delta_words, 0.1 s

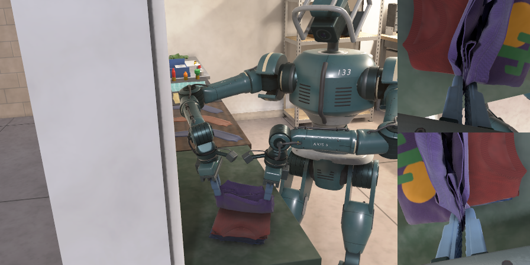R 29 624 1174, 21 97 10, -26 15 -95, 7. L 182 624 1133, -14 97 19, 24 -15 96, 5. Base. Camera 1555, -2 34 94, 100 5 0

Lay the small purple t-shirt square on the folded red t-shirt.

R left 1 down 4 near 4 ccw 1 close 2 L left 1 down 4 near 4 tipaway 1 close 5 B500500500
